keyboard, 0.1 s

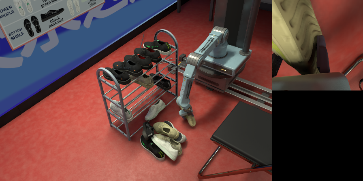R 287 1541 1348, 40 92 5, 92 -40 4, 60. Base. Camera 1593, -7 67 74, 99 10 0

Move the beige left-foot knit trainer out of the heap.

> r4 x10
